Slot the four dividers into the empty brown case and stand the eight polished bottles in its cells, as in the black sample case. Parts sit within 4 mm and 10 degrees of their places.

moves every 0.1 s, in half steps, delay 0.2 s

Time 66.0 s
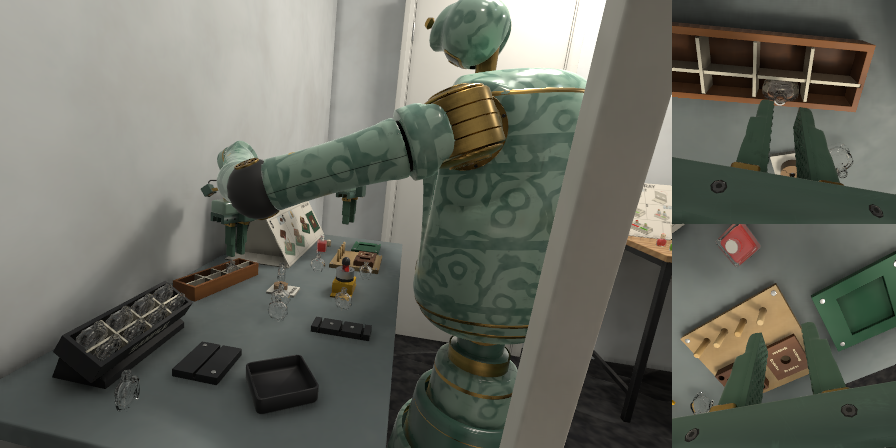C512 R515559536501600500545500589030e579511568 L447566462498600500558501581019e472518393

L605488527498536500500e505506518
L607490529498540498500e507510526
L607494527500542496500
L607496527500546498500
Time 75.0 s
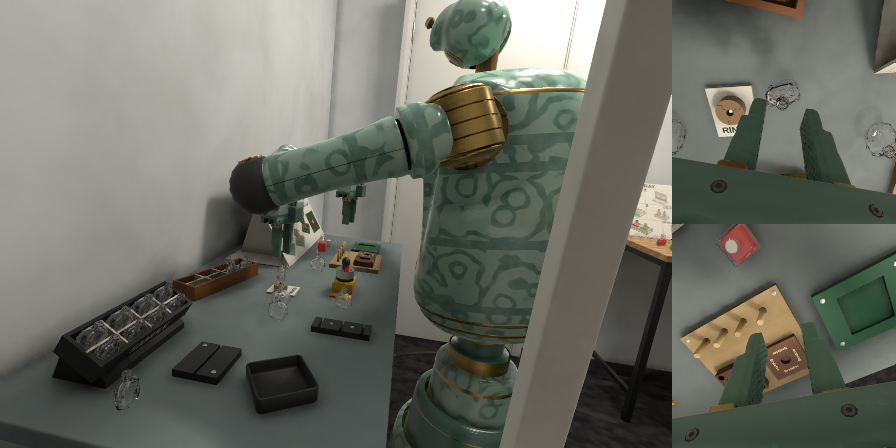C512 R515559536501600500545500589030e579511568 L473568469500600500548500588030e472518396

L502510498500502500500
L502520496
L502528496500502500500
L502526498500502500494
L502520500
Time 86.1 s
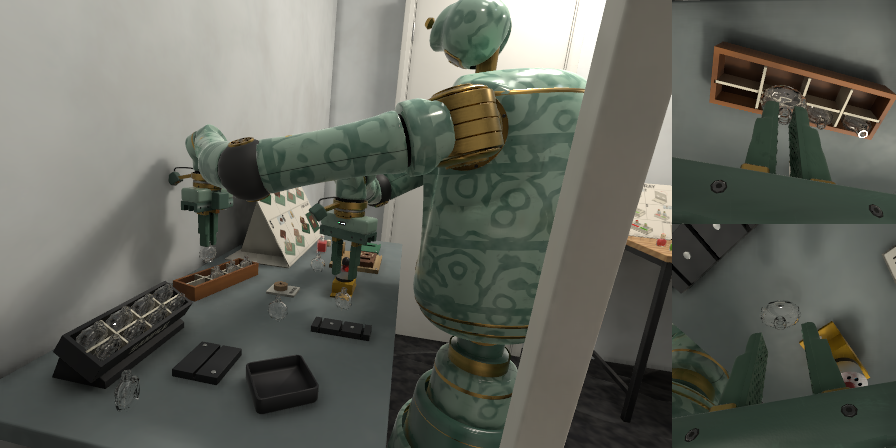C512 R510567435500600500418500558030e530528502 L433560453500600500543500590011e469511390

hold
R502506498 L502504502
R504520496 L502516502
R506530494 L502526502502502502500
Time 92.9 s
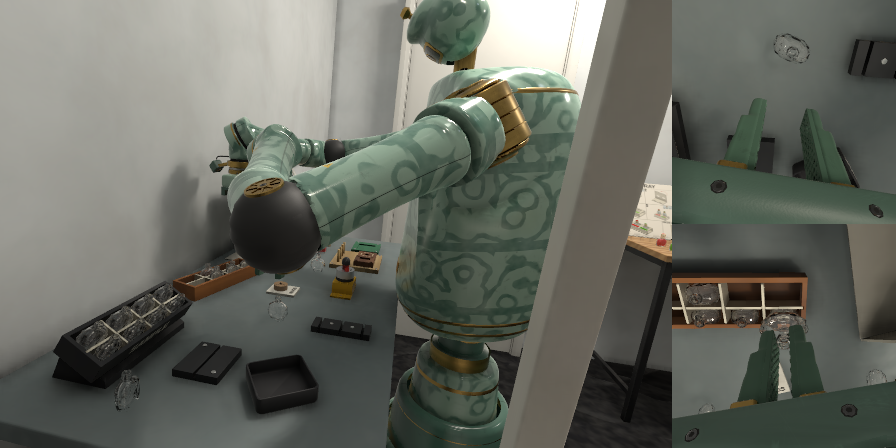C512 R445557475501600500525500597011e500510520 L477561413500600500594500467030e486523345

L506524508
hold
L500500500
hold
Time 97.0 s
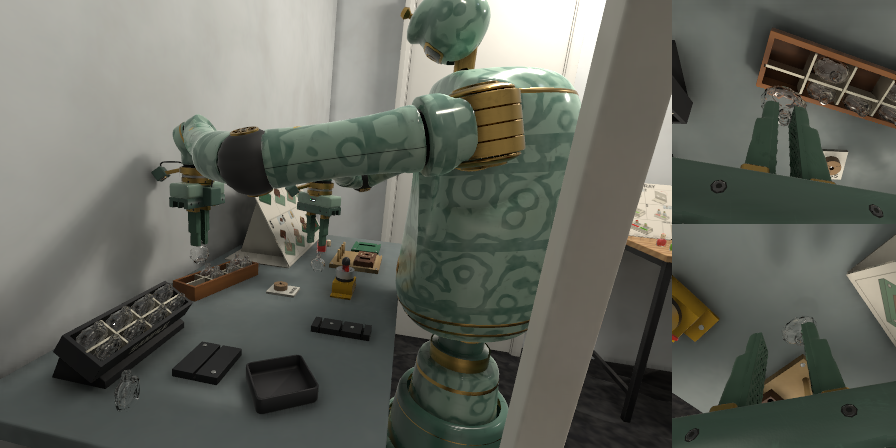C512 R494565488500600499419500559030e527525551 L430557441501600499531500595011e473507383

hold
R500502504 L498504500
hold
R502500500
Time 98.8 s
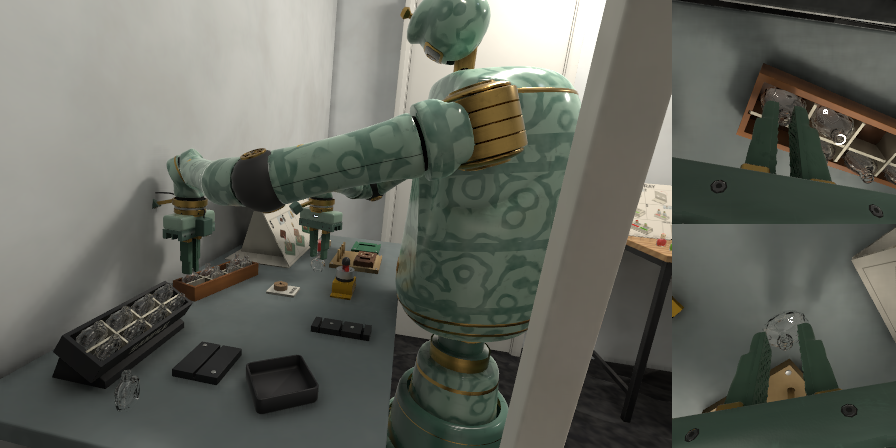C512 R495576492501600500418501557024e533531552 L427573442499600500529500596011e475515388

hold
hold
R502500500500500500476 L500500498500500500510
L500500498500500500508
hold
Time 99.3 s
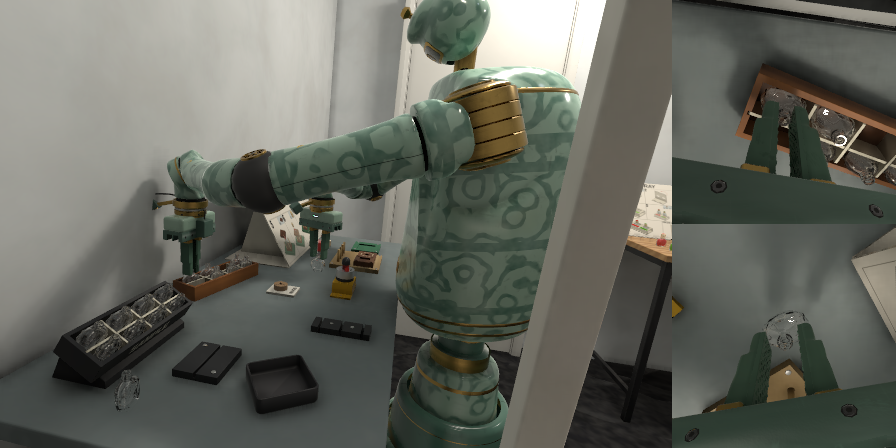C512 R495576492501600500418501557024e533531552 L427573442499600500529500596011e475515388

hold
R500488500 L502486500
R500466500 L502468500
R494444496500504500500 L500452492
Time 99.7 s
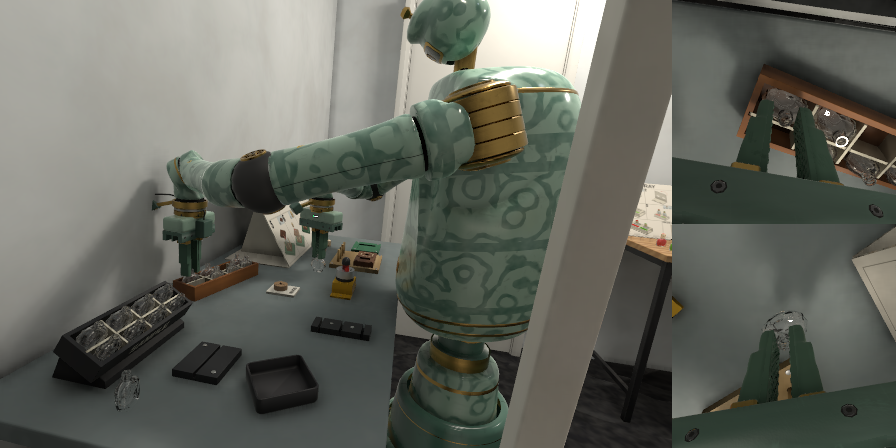C512 R495575492501600500418501557010e533530552 L427573442499600500529500596019e475515387

R484428491500510500500 L503444480
R467424482500522500500e448446491 L508440456
R449426473500538500500e439444477 L514442427
R438440469500552500500e438446469 L515448401500500500511
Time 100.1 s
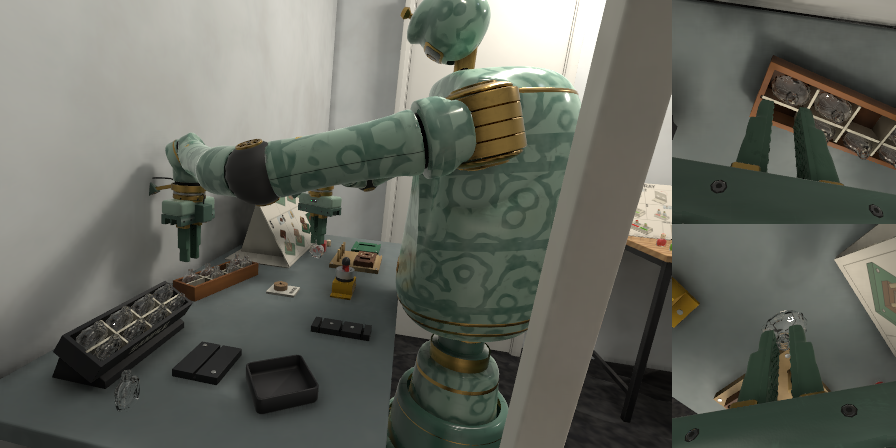C512 R492563491500600500421500561011e528523553 L427563440499600500529500596019e474512384

R432452466500562500500e440450461 L518458383498500498500
R430466464500566500500 L520472377
R430472466500566502500 L520480375
R432480466500568504500 L523488371
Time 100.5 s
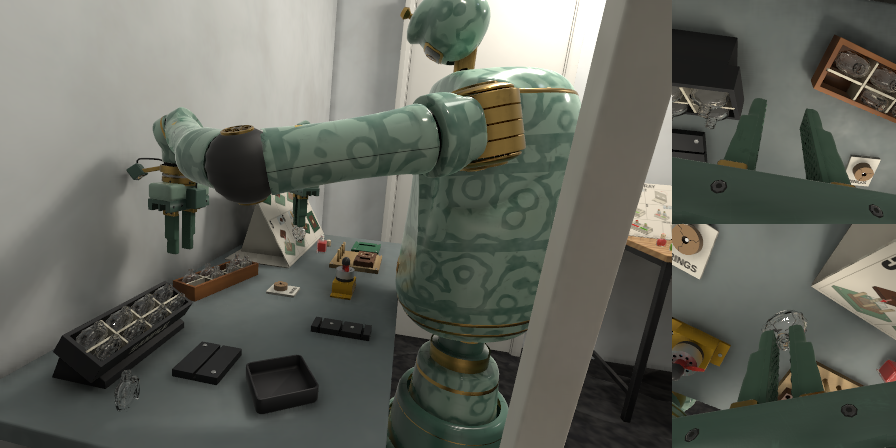C512 R477551483501600500456501590011e512510544 L431553415498600500529501596030e475507358

R432488466500568504500 L523496371500502498500
R430494464500568502500e465484446 L523504371e555504407
R428498464500566502500e467490440 L520510373e558506415
R428506464500566502500 L520520375
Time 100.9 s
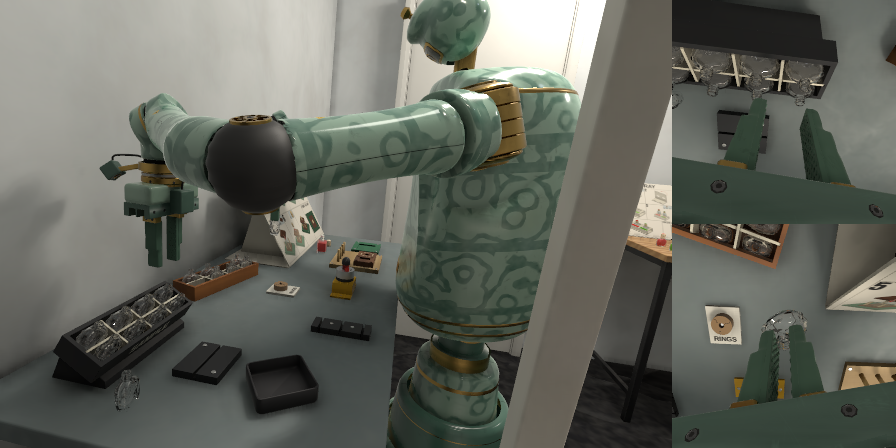C512 R464548477501600500498500600011e506504537 L435552392498600500530500595030e482506341

R426514464500564504500 L520528375498500498500
R426522464500558504500 L520538387
R432532466500548504500 L517546403
R447540473500532502500 L512548430
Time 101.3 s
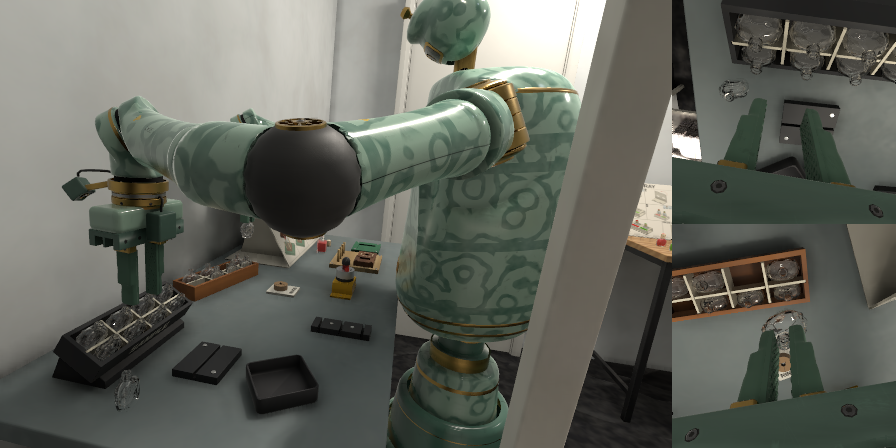C512 R447551468501600500548500588011e497501519 L439558364499600500530500595030e498507321

R467542484500516502500 L506546460
R484534493 L503532484
R494518500 L502514494
R500506502500500502500
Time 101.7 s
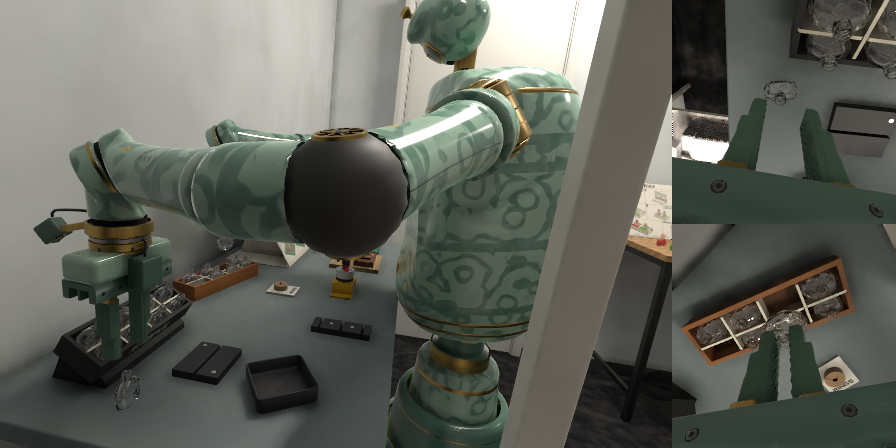C512 R439559464500600500561500579011e496504508 L440567354500600500530500595030e504509317

hold
hold
R500518500 L502510502
R500534498500498498500 L502522500
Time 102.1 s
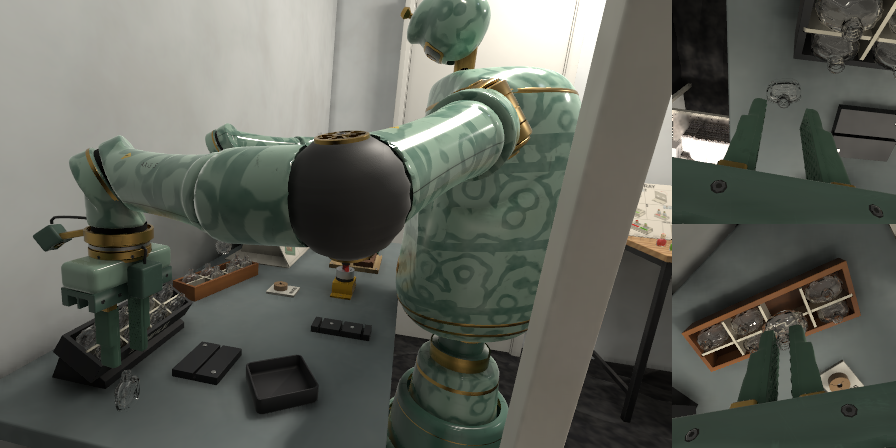C512 R439559464500600500561501579011e496505509 L441568353500600499530501595030e504509317

R502540498 L502528500502500498500
R502536500 L502526500502500498494
R502534500 L502520500500500500500
R502534500 L502514500
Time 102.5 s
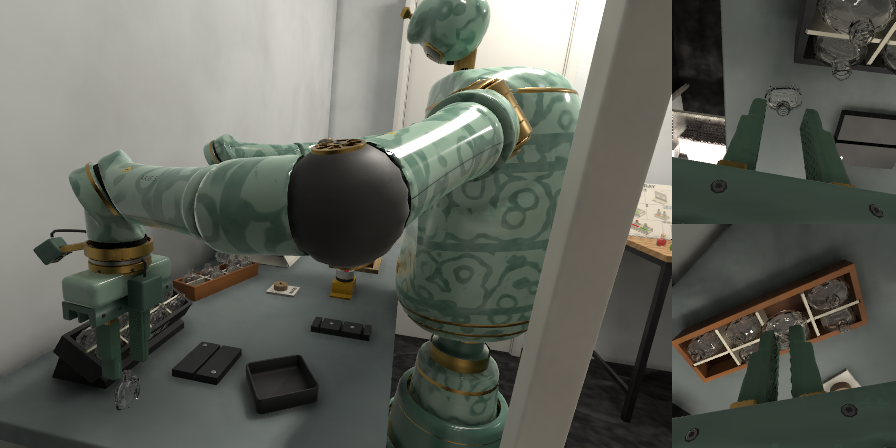C512 R438566464501600500561500579011e496508507 L441572353501600500530500595030e504510318

R500528498498500502500
R500522500
R502516500
R500508502
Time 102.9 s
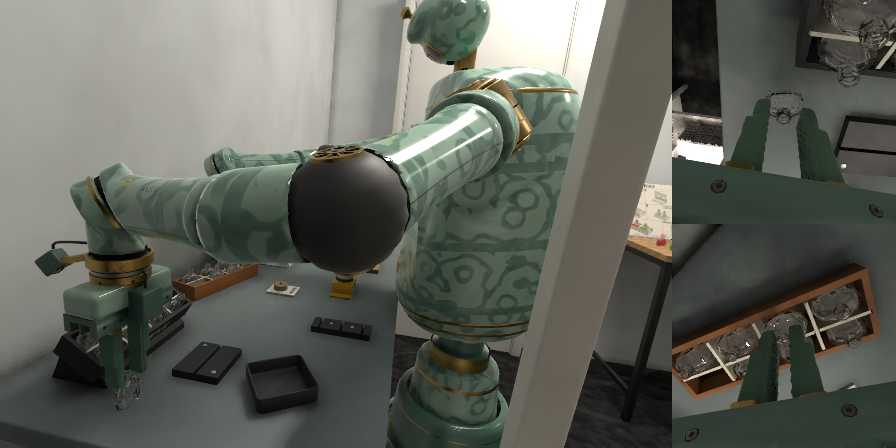C512 R439573464500600499561501579011e497512506 L441575353500600500530500595024e504512318

R500502500
hold
hold
R502500500500500500510 L500500500500500500476
R502500500500500500508
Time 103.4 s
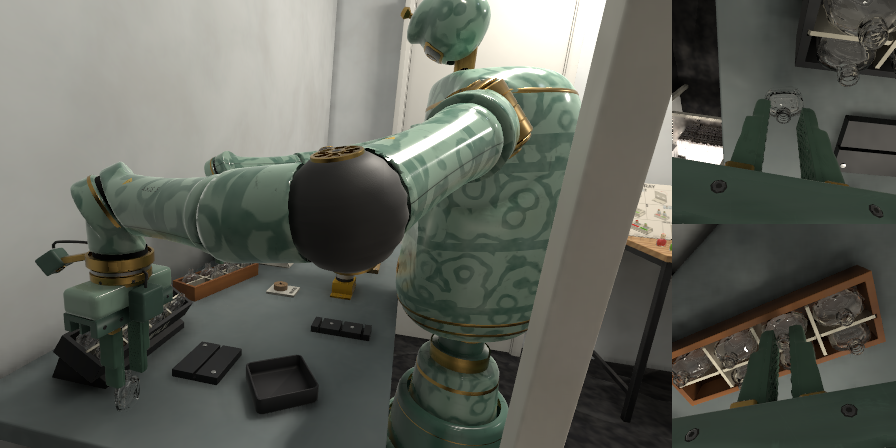C512 R439575464500600499561501579011e497513506 L441575353500600500530500595024e504511318

hold
hold
R500486500 L502486502
R500464500 L502464502
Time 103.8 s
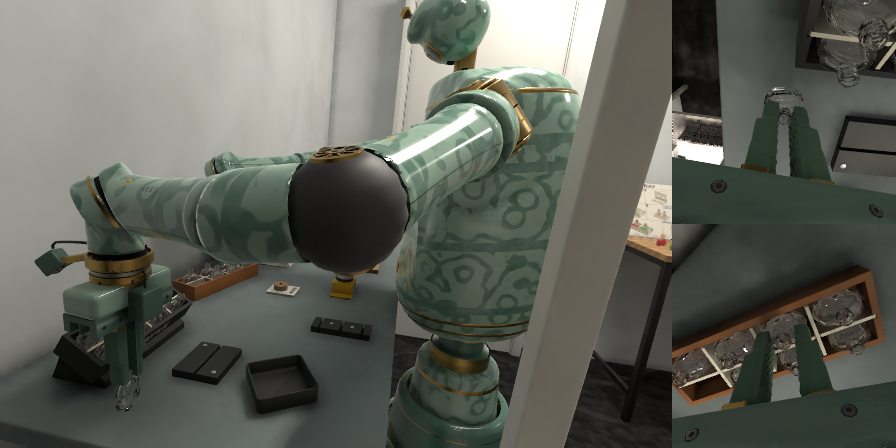C512 R439575464500600499561501579019e497513506 L441575353500600500530500595011e504512318

R510444499500496500500 L500438500
R528432491500488500500 L500418500
R549432484500472498540 L499412514
R569440479502454498540 L498418538500502500500
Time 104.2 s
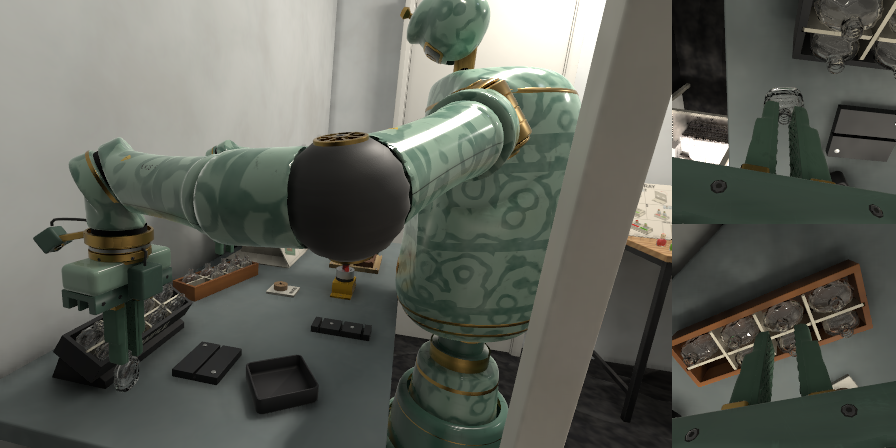C512 R441565463500600499558501582019e497509510 L441564353500600500530500595011e504507317

R581456476502442498540 L494430570500508500500
R587472474502436498540 L491442602500512500500
R587484474500434498540 L490456622500516498500
R590494473500432498513e507512514 L489468630500520498500
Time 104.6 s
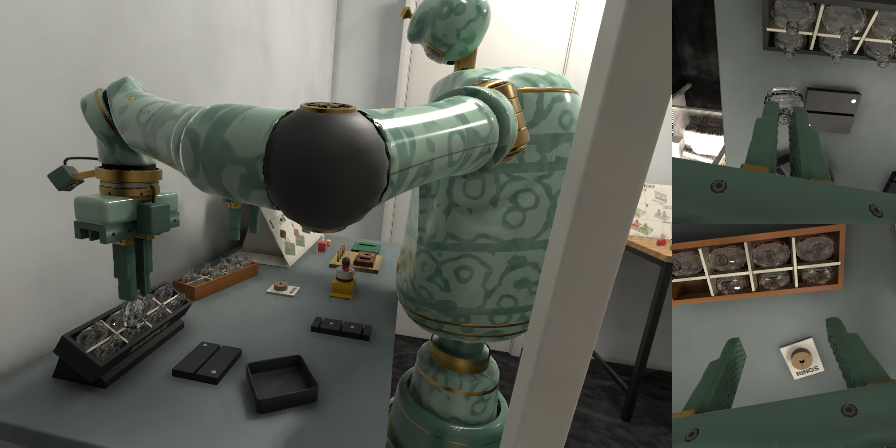C512 R454555459499600500529500596082e497506516 L440550363500600500534500594011e500504319

R590504473502438498500e506520506 L489480632500522500500
R588512472502446498500e506522500 L489492634502522502500
R571522478500462498500e506524498 L489500632502522502500
R549530484500478498500e508528498 L489506634502522502500
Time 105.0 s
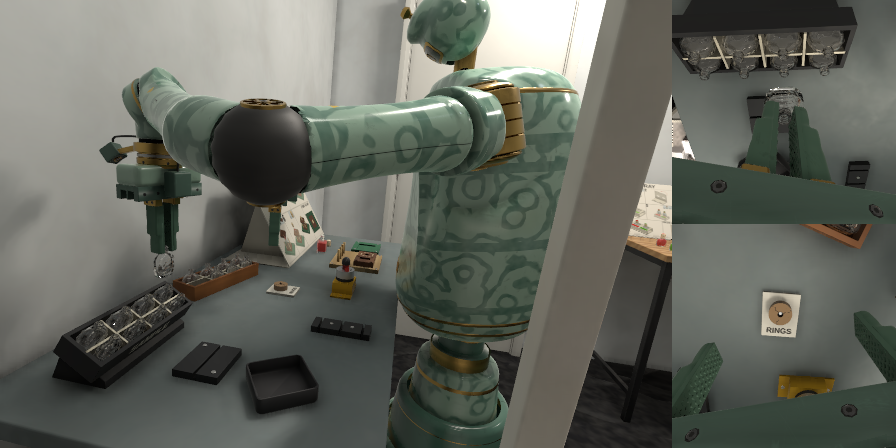C512 R472554453499600500483500599110e499508520 L437544391501600499547500588011e485503334

R528528491500490498500 L489518632500522502500
R512516497 L487528632500522502500
L490540620502518502500
L493552604502512502500e497540598
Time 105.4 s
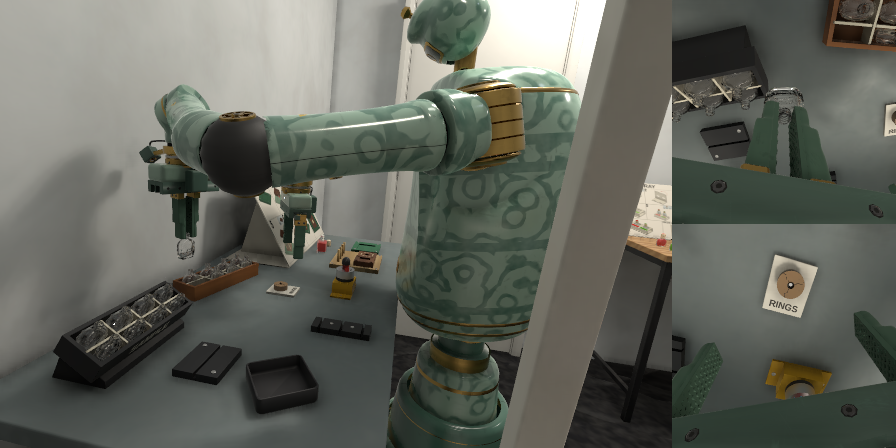C512 R481560451500600500469500595110e500513519 L435546418500600499560501580011e475504356

R502498498 L494558576502508502500
L496554544
L499540518
L500520504
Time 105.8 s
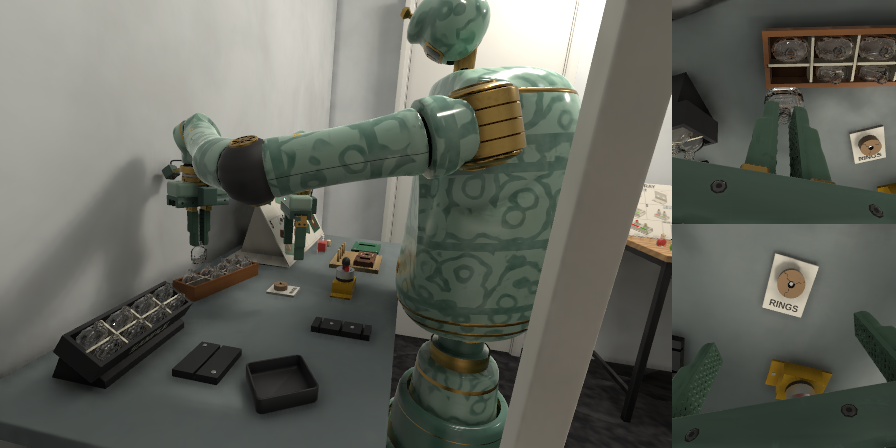C512 R481560451500600500469500595110e500513519 L433558439500600499567500574011e474512379

hold
hold
hold
hold
hold
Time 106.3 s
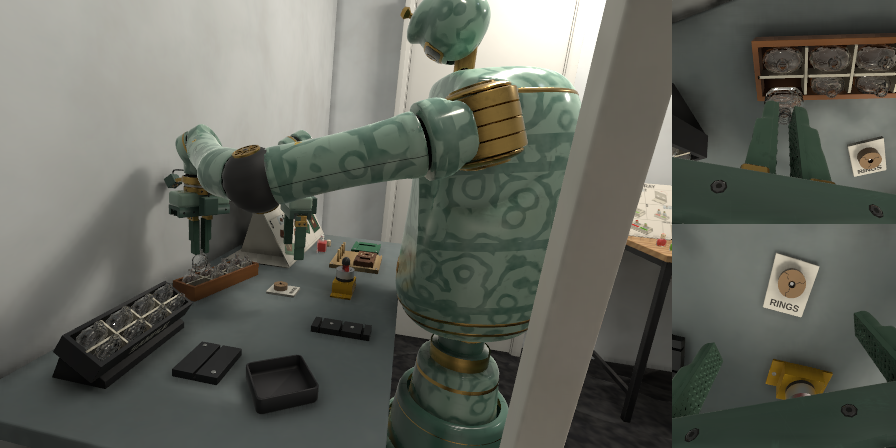C512 R481560450500600500469500595110e500513519 L433561439499600500567500574011e474514380

hold
L500498498
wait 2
L502500500
hold
L502508498500502500500
L502516498
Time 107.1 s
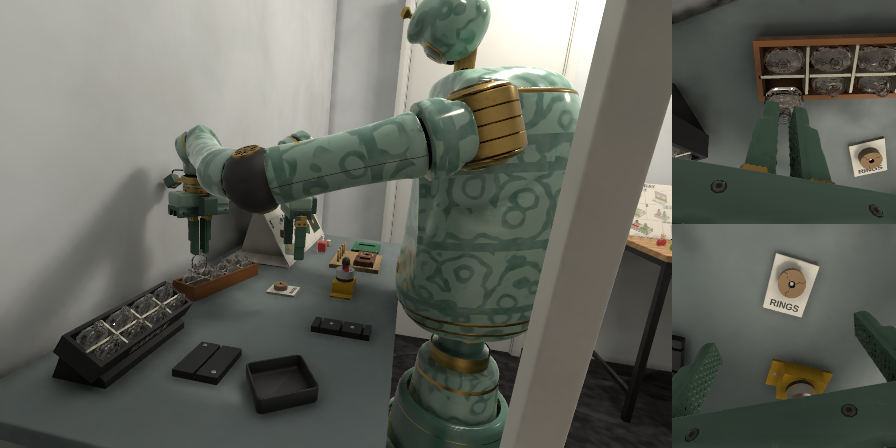C512 R481560450500600500469500595110e500513519 L433561439500600500567500574011e474514379

L502524500
L502530500
L502534500
L502534500
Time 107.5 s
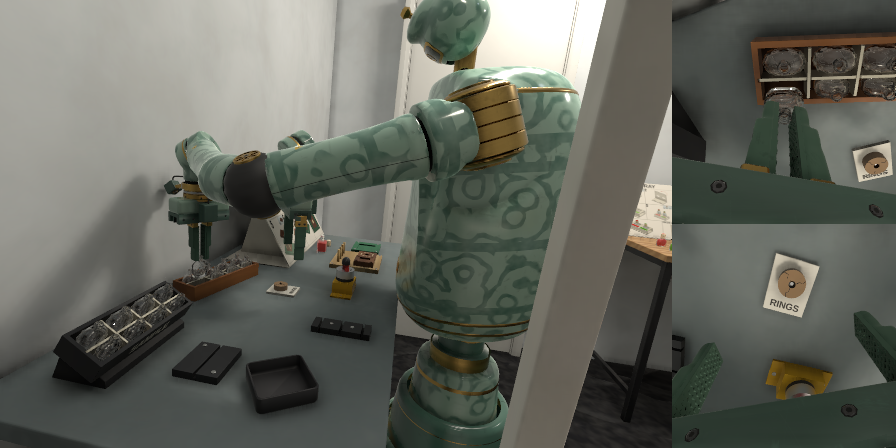C512 R481560450500600500469500595110e500513519 L433565439500600500568500574011e475516380

L502528500
L502524498
L500516500
L500508500
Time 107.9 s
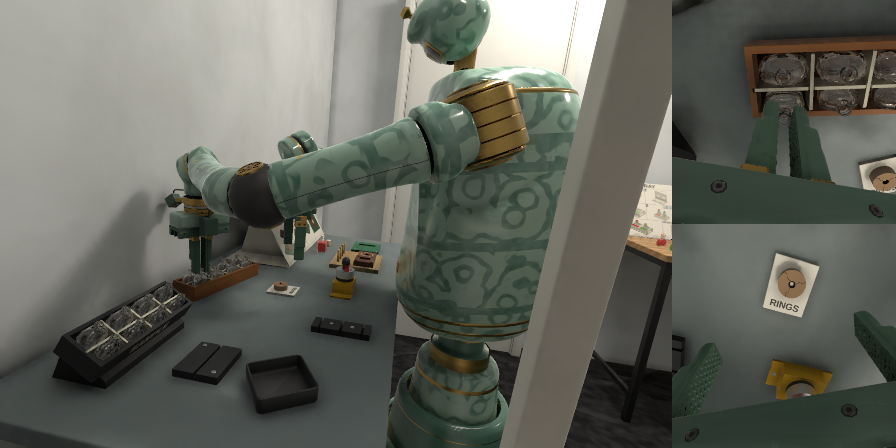C512 R481560450500600500469500595110e500513519 L433572439500600500568500574011e476519380

hold
hold
L502502500500500500510
L502502500500500500508
hold
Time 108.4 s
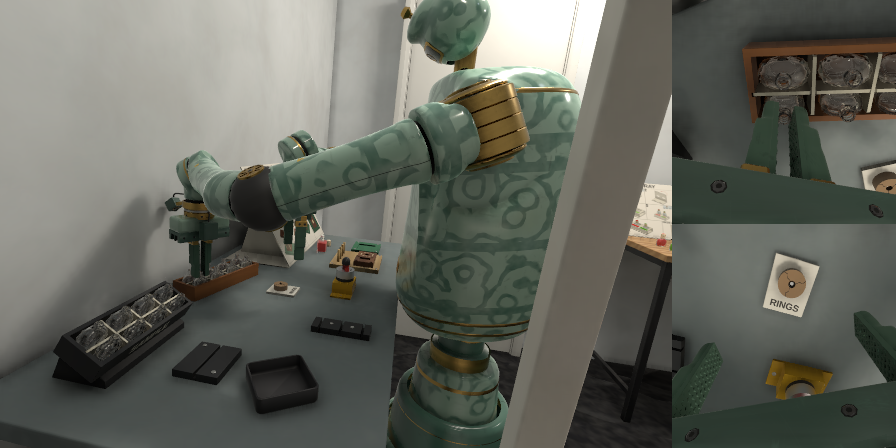C512 R481560450500600500469500595110e500513519 L433573439500600500568500574011e477520380

hold
L500486500
L500466500
L506448492500504500500
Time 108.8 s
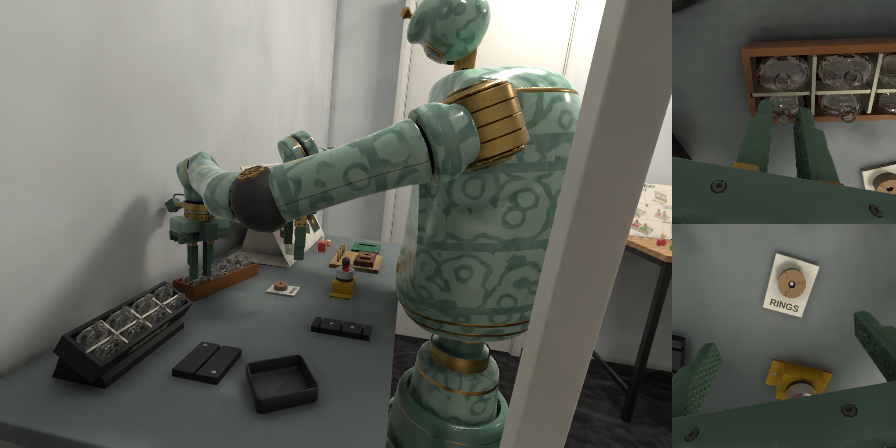C512 R481560450500600500469500595110e500513519 L433573439500600500568500574019e477520380

L519442479500506500500
L536446460500516498500
L553452439500528498500
L566462425500538498540
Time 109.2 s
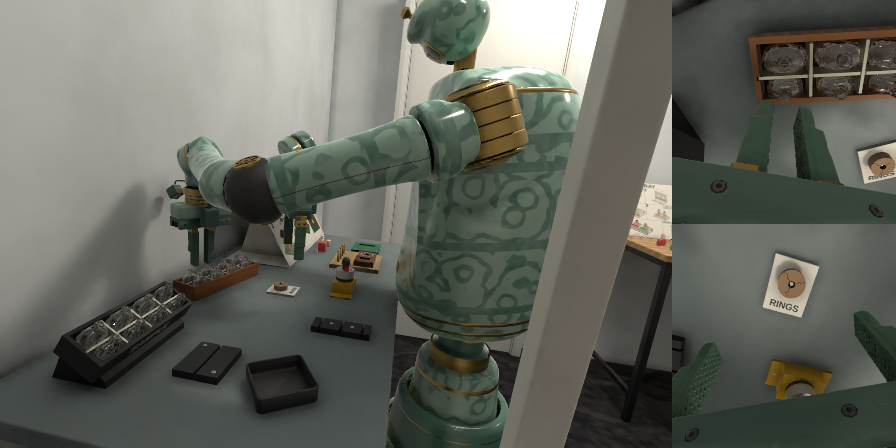C512 R481560451500600500469500595110e500513519 L435565437499600500569500572019e475517376

L574474416498544498540
L574486418498542498540e529502407
L570496421498536496540e534508414
L557508437498526496540
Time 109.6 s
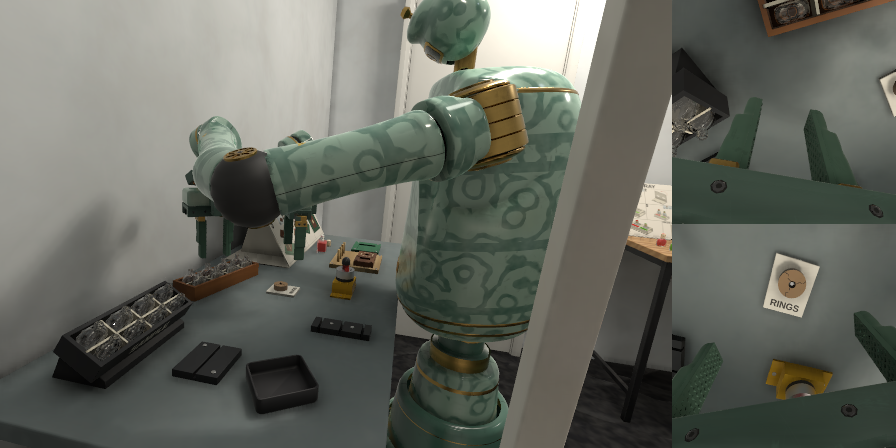C512 R481560450500600500469500595110e500513519 L447556423499600501585501553052e477514357

L540522456498516498519
L523522477500508498500
L510512491
hold
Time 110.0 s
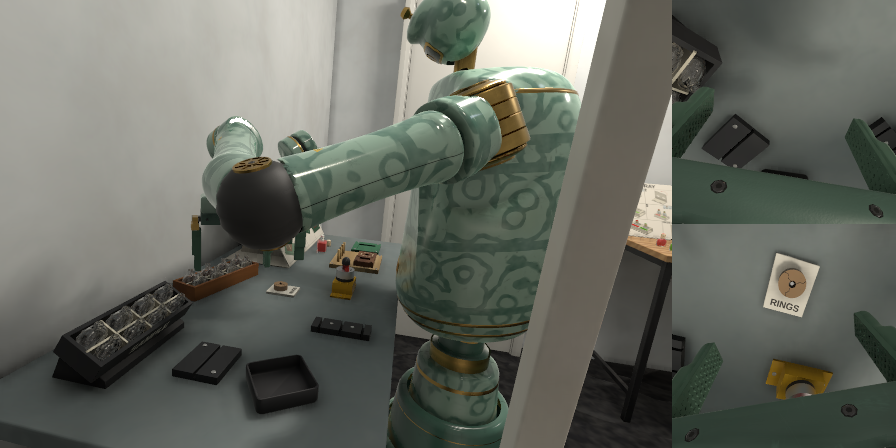C512 R481560450500600500469500595110e500513519 L459559409500600500594500535109e485517342

hold
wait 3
L502500502
hold
hold
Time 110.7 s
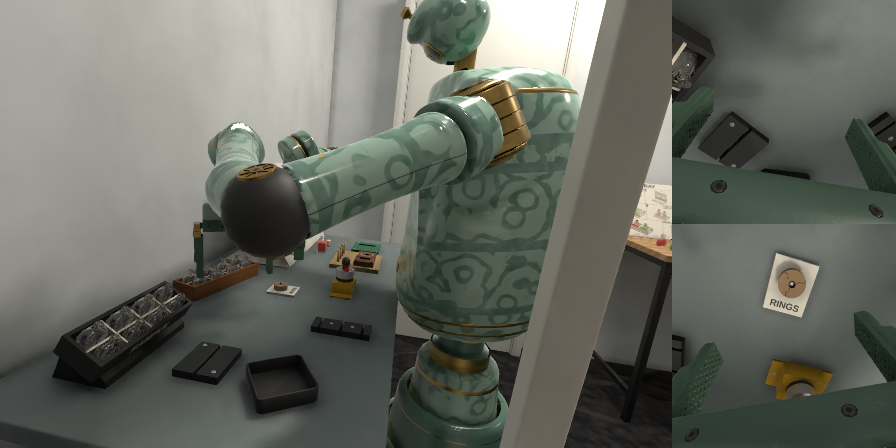C512 R481560450500600500469500595110e500513519 L460559409500600500594499534109e485517341

hold
hold
hold
hold
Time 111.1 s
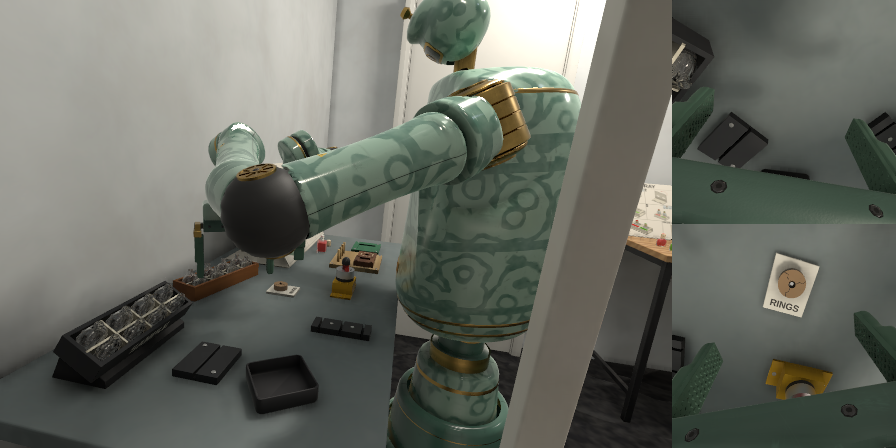C512 R481560450500600500469500595110e500513519 L460560409500600500594499534109e485517342

hold
hold
hold
hold
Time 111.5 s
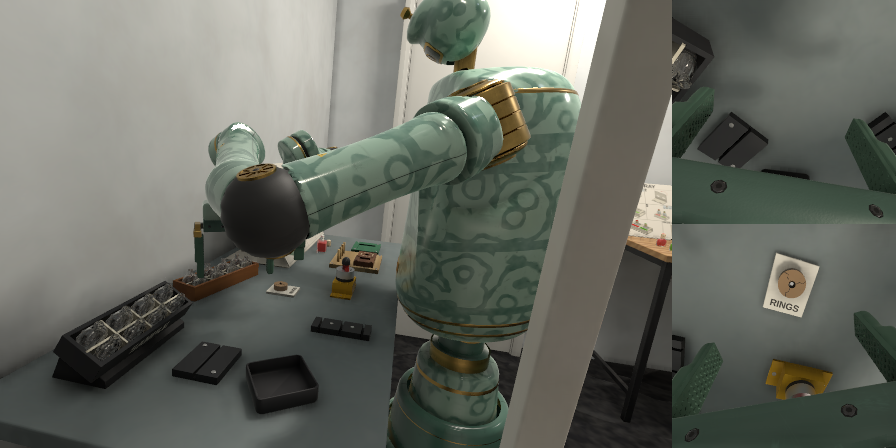C512 R481560450500600500469500595110e500513519 L460560409500600500594499534109e485517342

done
